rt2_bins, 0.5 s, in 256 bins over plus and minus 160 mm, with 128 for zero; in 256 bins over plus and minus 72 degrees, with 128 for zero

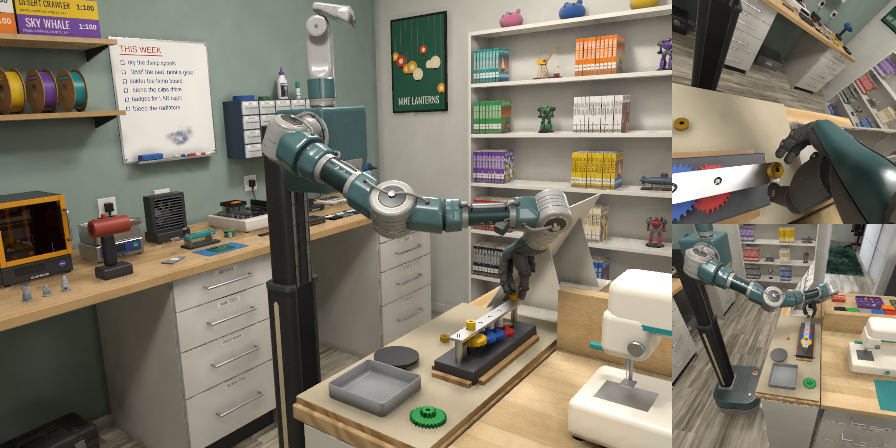R 566 18 125, 0 -2 -100, -76 65 -1, 32, tips 15 23 125, 24 70 125, 7 70 125, -10 40 66, -21 39 60. Base. Camera 990 -1192 550, -59 78 -20, 80 60 -5

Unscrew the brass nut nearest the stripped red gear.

0 127 128 127 127 127 26 170 128 128 128 128 128 128 128 128 128 128 128 128 128 128 128 128 128 128
